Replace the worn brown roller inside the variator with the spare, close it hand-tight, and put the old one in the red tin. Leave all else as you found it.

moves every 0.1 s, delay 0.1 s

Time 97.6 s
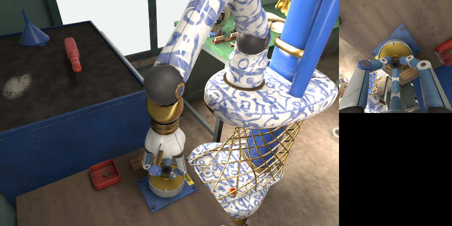C540 R497623343500600500434500575022t500481646i516510646m484510647e537526404

R500501500500557501500e509500493
R500502500501558500500
R500502500501554500500t500506498i491496496m509494496
R500501500500533501500t500502499i497499499m503498499
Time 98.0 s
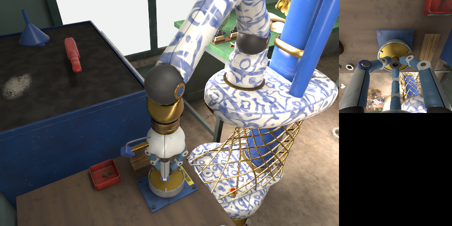C540 R497623343500600500515500599022t500481646i516510647m484510647e541526401

R500501500500511500500t500499500i501500500m499500500
Rt500499500i501501500m499500500
Rt500498500i501501500m498501500
Rt500497500i502501500
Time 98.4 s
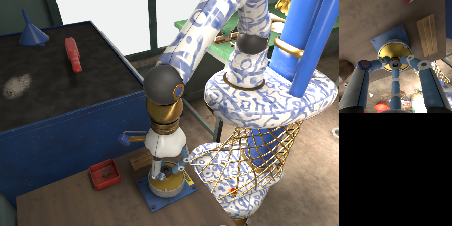C540 R497624343500600500544500590026t500479647i518510647m482511647e543526400

Rt500496500i504502500m496502500
hold
hold
Rm499500499
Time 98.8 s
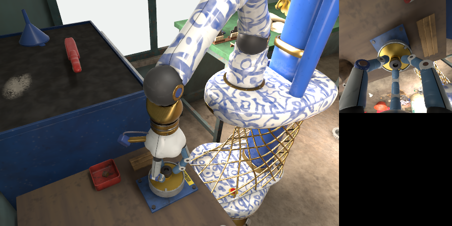C540 R497624343500600500543500590034t500475647i521512647m478512647e543526400

R500500500500496500500
R501500500500476500500
R500500500500454500500
R500500500500444500500
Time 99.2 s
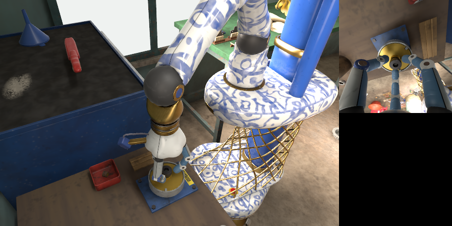C540 R497624342500600500529500596035t500475647i522513647m478512646e542526400

R500500500499443500500
R500499501499443499500
R500499501500443499500
R500500500500443499500
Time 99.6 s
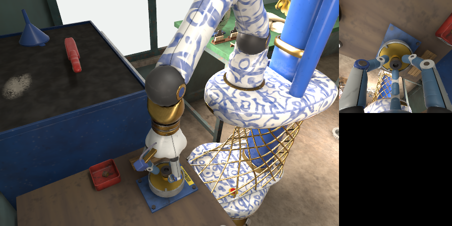C540 R497624343500600500437500578035t500475647i522513647m478512646e537526404

R500500500500443499500e485502509
R499500500500443500500
R499500500499443499500
R501500500500443499500
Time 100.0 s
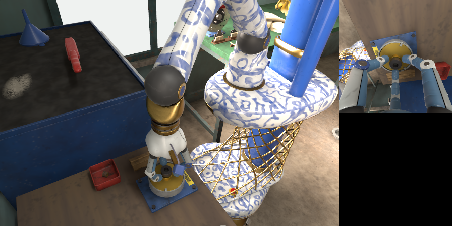C540 R497624343499600500400499502035t500475647i522513647m478512646e531526408

R500500501500443499500
R500500500500443499500
R500500500500442500500
R500500500500442500500
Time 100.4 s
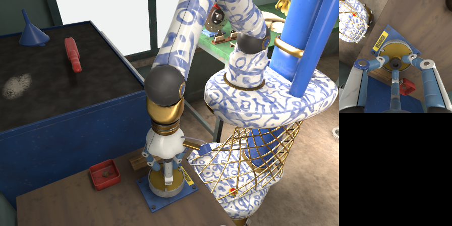C540 R497624343500600500434500425035t500475647i522513647m478512646e526528411

R500500500500443499500e485507509
R500500500500443499500
R500500501500443499500
R500499500500443499500
